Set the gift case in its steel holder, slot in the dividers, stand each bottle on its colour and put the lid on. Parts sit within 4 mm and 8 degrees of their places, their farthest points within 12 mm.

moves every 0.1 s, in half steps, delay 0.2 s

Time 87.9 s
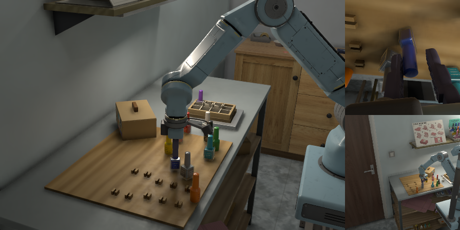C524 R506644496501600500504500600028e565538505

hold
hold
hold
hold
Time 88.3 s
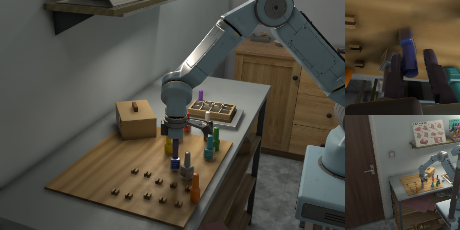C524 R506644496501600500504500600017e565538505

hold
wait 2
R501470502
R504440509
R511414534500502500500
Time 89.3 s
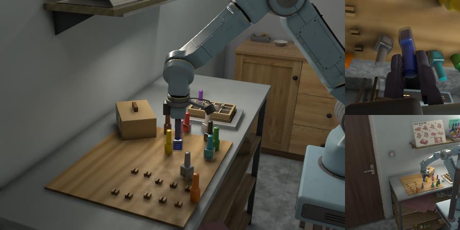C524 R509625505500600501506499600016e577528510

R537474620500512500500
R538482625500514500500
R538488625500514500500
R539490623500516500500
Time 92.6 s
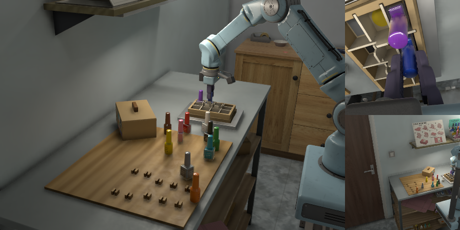C524 R541643607501600501543499590016e586545559

hold
R500502500498500499510
R500502500498500499507
R500500500500500500500
hold
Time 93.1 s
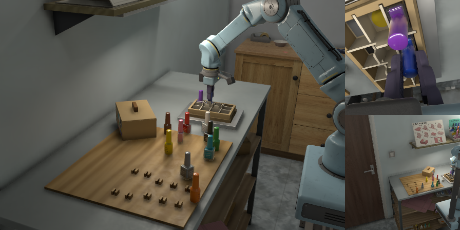C524 R541643607501600500543499590023e586545559

R500500500
hold
hold
hold
R500464500
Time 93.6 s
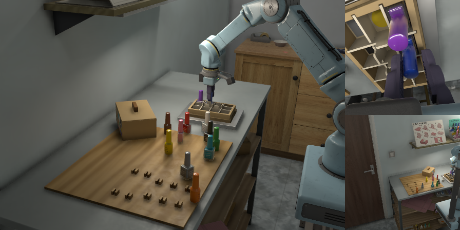C524 R541643607501600500543499590023e586545559

R497432495
R489430478
R478454459500504500505
R463470432500510500500
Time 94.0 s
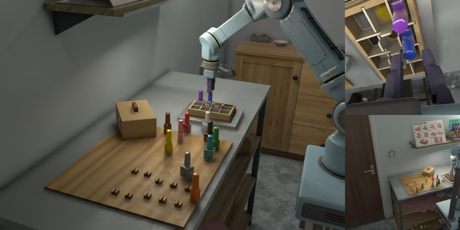C524 R540632605501600501543499590023e588540555

R453478406500514500500
R446486394500518500500
R446492394498522499500
R446498394498524499500
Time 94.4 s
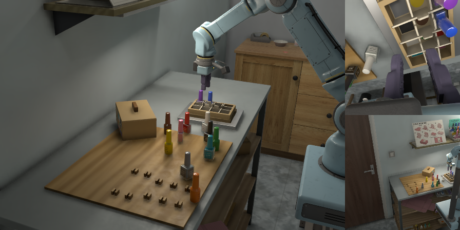C524 R531627587501600501551499586028e584535544

R446504394499522502500
R450510401499516502500
R457516414500512500500
R469526440500508500500
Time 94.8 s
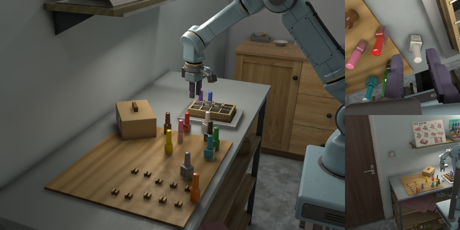C524 R518628563500600500565499576028e578533532

R482528466500504500500
R494518486
R497506495
hold
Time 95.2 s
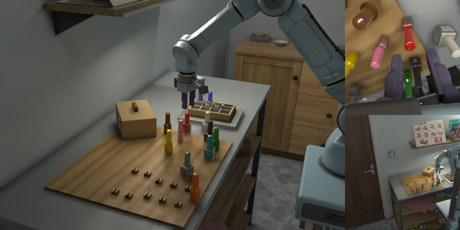C524 R515633556501600501567499574028e574535528

hold
R499514502
R499530502
R501544502
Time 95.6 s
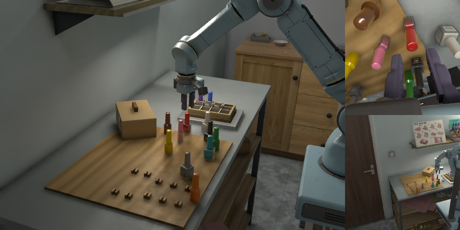C524 R515635556501600501567499574028e574535528

R503546503
R505536505
R503522505
hold
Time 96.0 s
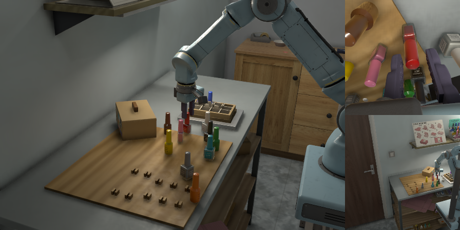C524 R515643557501600500567499574028e570539530

hold
R500500500500500500472
hold
hold
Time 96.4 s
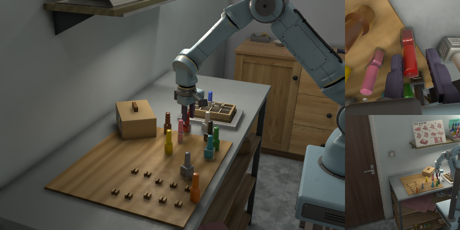C524 R516644557501600500567499574022e570539530

hold
hold
hold
R500476500
R503448503
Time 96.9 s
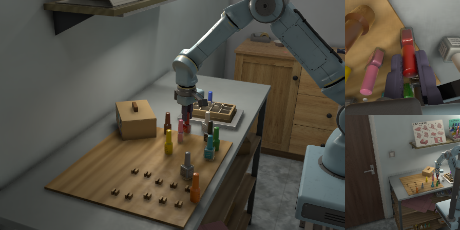C524 R516644557501600500567499574016e570539530

R514418516500498500500
R524404534500494500500
R538412556500488500500
R553434573500482500500
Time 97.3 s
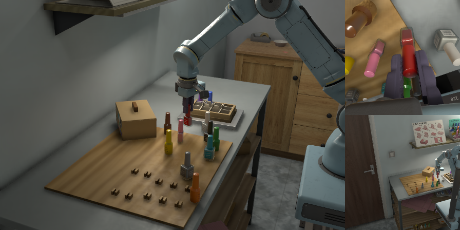C524 R518628560501600500566499575016e578532529

R562456585498476499500
R563472586500472500500
R565484588500468500500
R566488591500468500500
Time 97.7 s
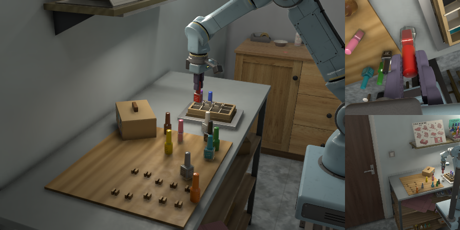C524 R529618575501600500555500584016e588528536

R568494593500470500500
R563504586500474500500
R553530571500482500500
R538552552500490500500
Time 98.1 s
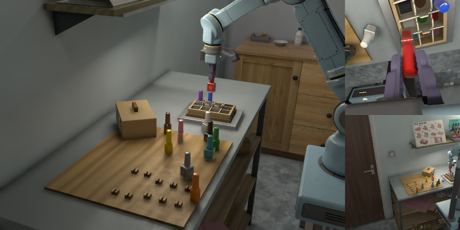C524 R543616594501600500534500594016e595529545

R519556528
R509546511
R502526501502500501500
R500508500
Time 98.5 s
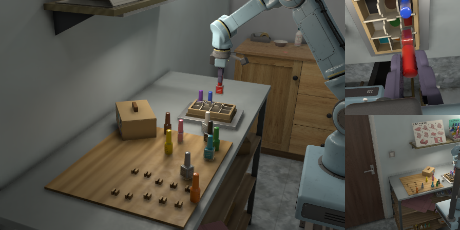C524 R550627604501600499528500596016e595534553

hold
hold
R500508500500498500500
R500516500501496498500
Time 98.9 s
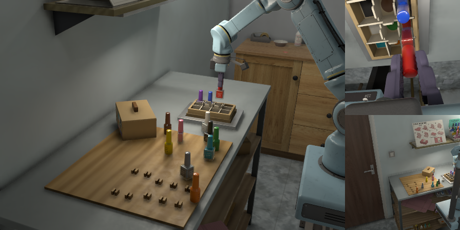C524 R550629604500600500528500596016e595534553

R500526500
R498532499500498500500
R500538500
R501538498
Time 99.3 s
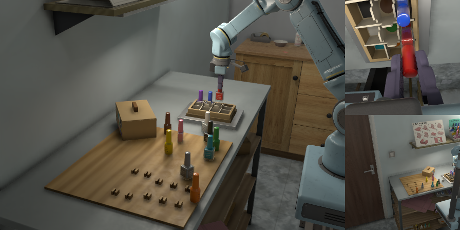C524 R550634604501600500525500597016e594536555

R501534498
R500528500
R500520500
R500512500
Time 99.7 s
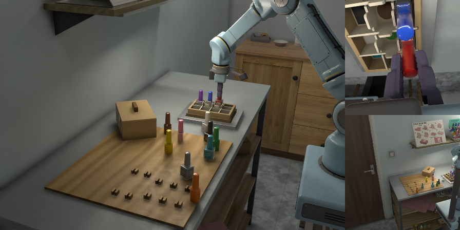C524 R550641604501600500525500597016e592539557

hold
hold
R500502500500500500510
R500502500500500500507
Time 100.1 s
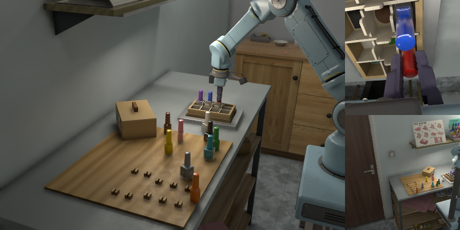C524 R550643604501600500525500597016e591540558

hold
hold
hold
hold
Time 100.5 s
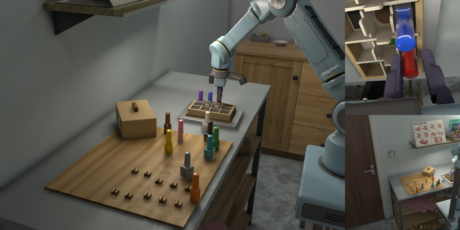C524 R550643604501600500525500597023e591540558

R501464498
R497432495500502500500
R487434478500506500500
R471456461500512500505
R455470438500526500500
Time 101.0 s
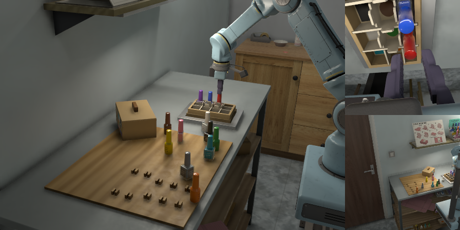C524 R549633602501600500527500596023e593535553

R445478421500542500500
R441488413500554500500
R440492415500560500500
R444494418500564500500
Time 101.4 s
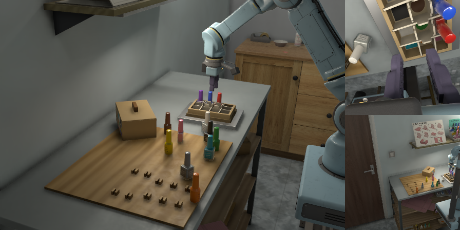C524 R538628586501600500554499584028e588531541

R446498419498568499500
R445500421498568499500
R445502423500566500500
R444504418500564500500
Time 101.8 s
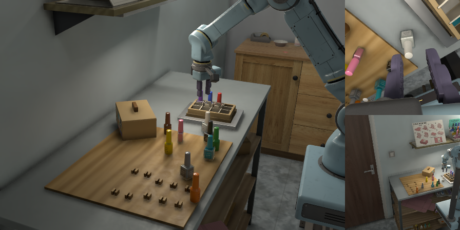C524 R525627567501600500590499544028e580531529

R442506416500560500500
R443510420500550500500e467514454
R448516426500538500500
R462524444500524500500
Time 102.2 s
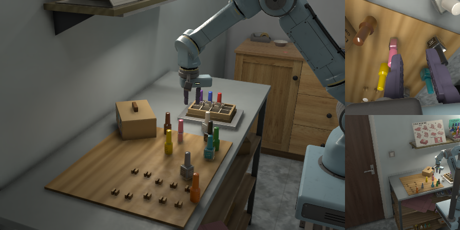C524 R513629549501600500600499504028e572533517

R475526464500512500500
R489518487
hold
hold
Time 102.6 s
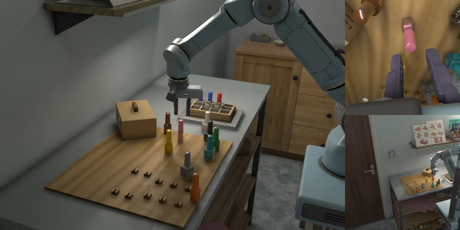C524 R508633543501600500600499495028e567536513

hold
R500514500
R501528498
R502542499
R504546501
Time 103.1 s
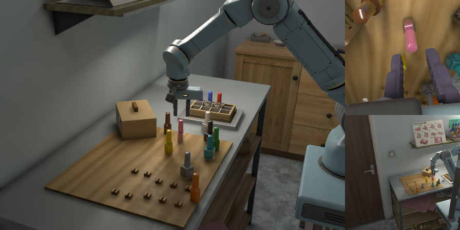C524 R508635543501600500600499496028e566537513

R506536502
R506522500
R504510499
hold
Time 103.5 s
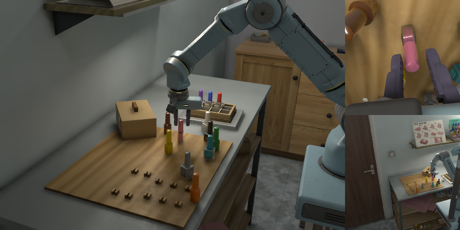C524 R509643543501600500600499496028e564540514

hold
R500498500500500500472
hold
R500500500
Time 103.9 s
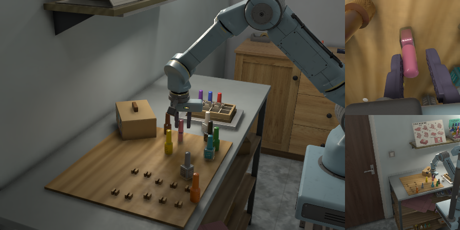C524 R509644543501600500600499496028e563540514

hold
hold
hold
R501472502
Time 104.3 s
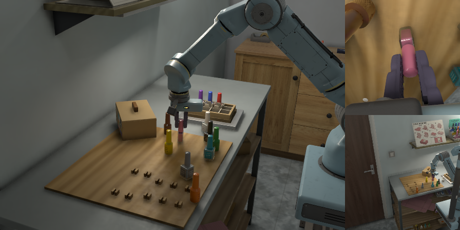C524 R509644543501600500600499496016e564540514

R508440510499498502500
R527418530499490502500
R547416554500478500500
R561428573500464500500
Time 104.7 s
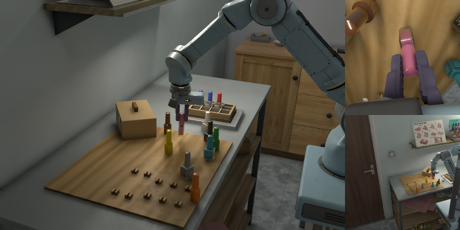C524 R513631547500600500600500501016e570535515

R568446579500454500500
R571464582501446498500
R571472582501438498500
R569478579500434500500
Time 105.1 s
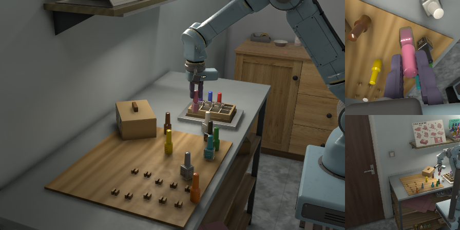C524 R528620564501600500593499537016e582527523

R568482579500434500500
R569486579500434500500
R571488582500434500500
R572494584500440500500
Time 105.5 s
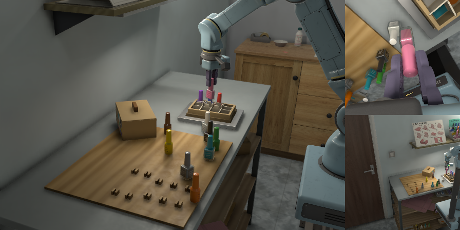C524 R541617579501600500569500572016e593525533

R572504584502448501500
R565528574500462500500
R551546557500476500500
R526554532500488500500
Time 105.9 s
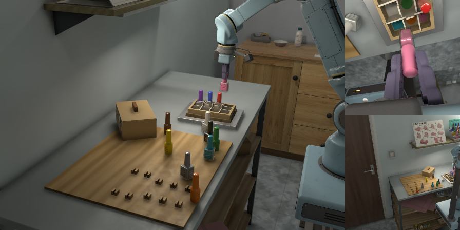C524 R557620598501600500535500594016e600526543

R509548511
R502530501
R500510500
hold
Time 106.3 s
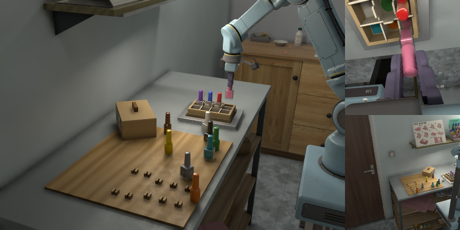C524 R559629601500600499532500595016e599530549

hold
R498508499502498499500
R498518499503494497500
R498528499
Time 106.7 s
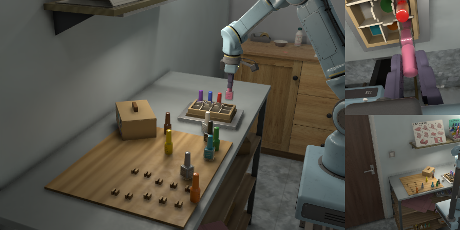C524 R559630600501600501531499595016e599530549

R500532500
R500536500
R500538500
R500534500
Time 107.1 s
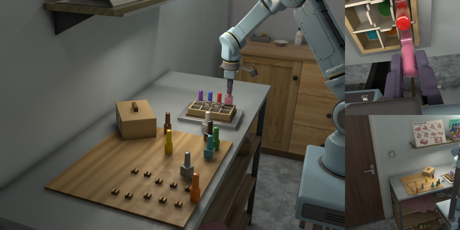C524 R559637601502600501529499596016e596533552

R500528500
R500520500
R500514500
hold
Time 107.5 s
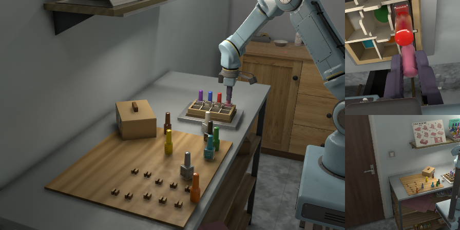C524 R559642601502600501529499596016e594535554

hold
R501502498500500500510
R501500498500500500507
hold
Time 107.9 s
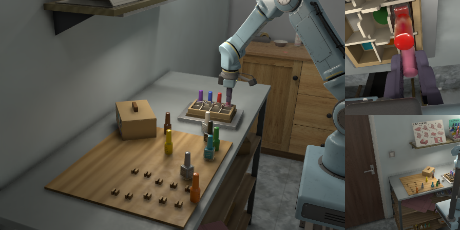C524 R559643600502600501530498596020e594535554

hold
hold
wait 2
R500466500
R497434495
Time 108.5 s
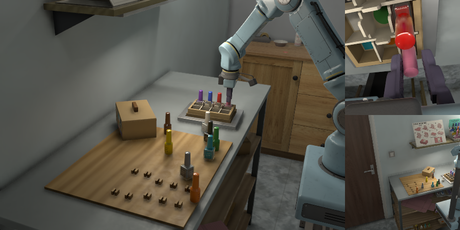C524 R559643600502600501529498596023e594535554

R490434476500502500500
R480456453500504500500
R469472425500506500500
R461478400500510500505
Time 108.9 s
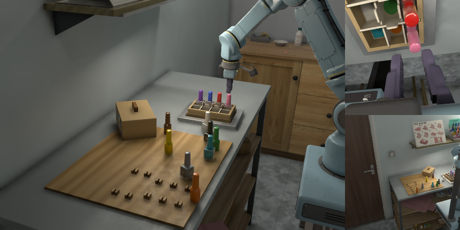C524 R556630593502600501532498595023e597529547

R456486390500512500500
R454492390498516499500
R454496390498518501500
R454498388499520502500
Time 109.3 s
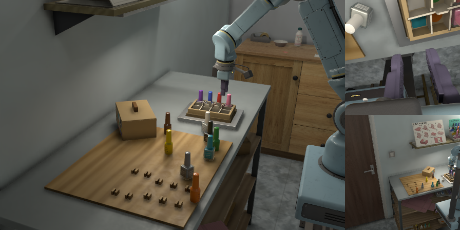C524 R547627570502600501541499591028e594524533

R456500390500520500500
R456498390500522500500
R456500388498522499500
R454498388498522499500
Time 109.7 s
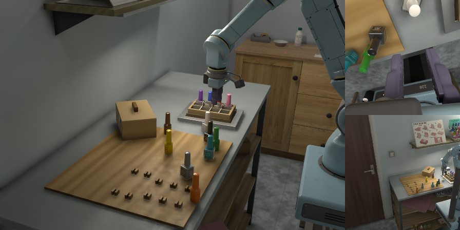C524 R538627549501600501553498585028e591522521

R454500390500522500500
R454500390499522502500
R456500390499522502500
R456502390500520500500
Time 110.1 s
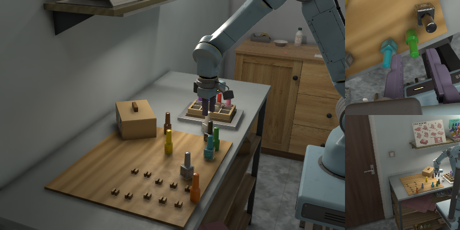C524 R529627525501600501567499575028e586522509

R454504388500516500500
R456506390498514499500
R457512399498512501500
R461518408499510502500
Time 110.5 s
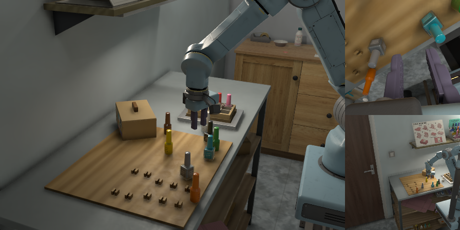C524 R518628499501600501577499564028e580525498

R472524434
R484526460500502500500
R494516486
R497506495
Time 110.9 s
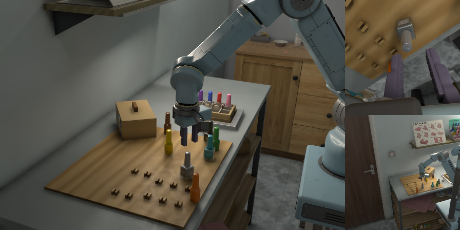C524 R513632487501600501579499561028e574530490

R500500500
hold
R500502500
R499512502
R501526502
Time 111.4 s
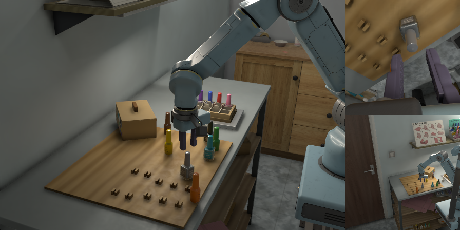C524 R512633486500600501579499561028e574530490

R503540503
R504546501
R503538503
R505522504
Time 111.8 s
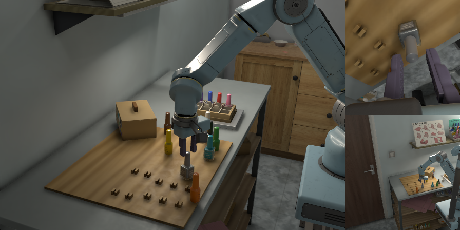C524 R513642487501600501579499561028e570533490

R503508503
R502502501
hold
R500500500500500500472
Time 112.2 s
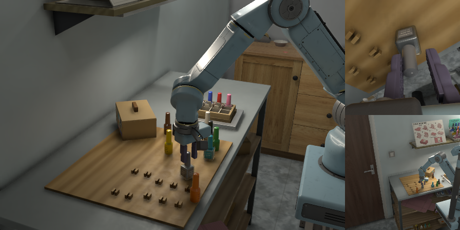C524 R514644487500600501579499561028e569534490

hold
hold
hold
hold
hold
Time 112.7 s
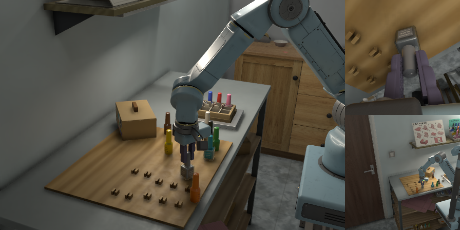C524 R513644487500600501579499561016e569534490

R500472500
R500444506
R507432543500498500500
R510440586498494499500
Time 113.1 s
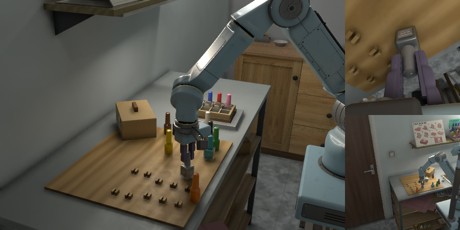C524 R513640487500600501579499561015e572531491

R513454618498490499500
R516466625500488500500
R515474627500484500500
R514478628500482500500
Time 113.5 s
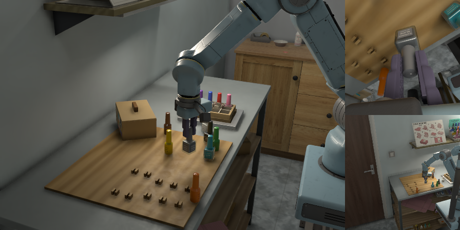C524 R516628510500600500575500567015e579526502

R514482628502480501500
R515484627502478501500
R517484625500478500500
R515484627500480500500
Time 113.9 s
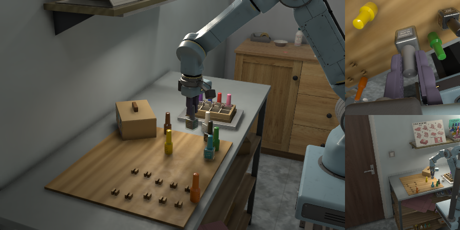C524 R519624534500600500565500576015e582526516

R514484628500480500500
R515488627500480500500
R516492629500482500500
R514500628502484501500
